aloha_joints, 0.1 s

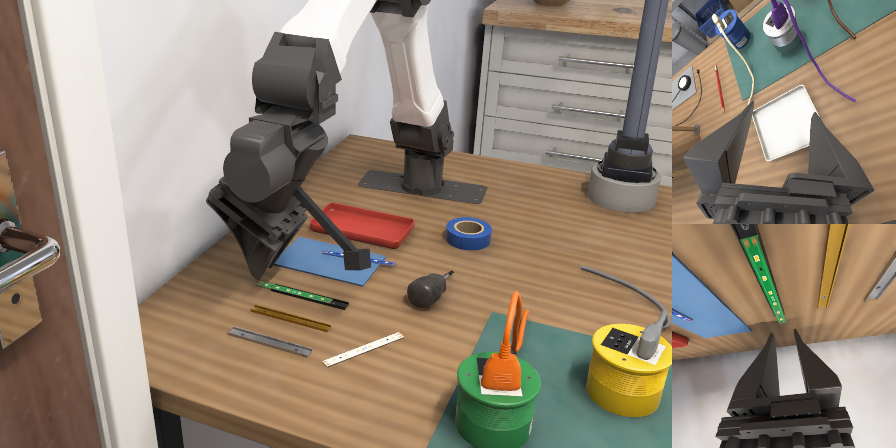R joints -10 26 94 61 121 86, 419 -412 812, -9 -51 -85, 99 -10 -4, 26. L joints -27 -56 156 38 65 115, 296 299 905, 73 -10 -67, -53 -70 -48, 75. Camera 1135 -68 1282, -84 -29 -46, -33 94 0
[-0.475, -0.971, 2.722, 0.656, 1.130, 2.003, 1.00, -0.167, 0.448, 1.640, 1.056, 2.118, 1.494, 0.35]

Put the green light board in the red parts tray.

[-0.475, -0.971, 2.722, 0.656, 1.130, 2.003, 1.00, -0.168, 0.461, 1.661, 1.034, 2.102, 1.494, 0.35]
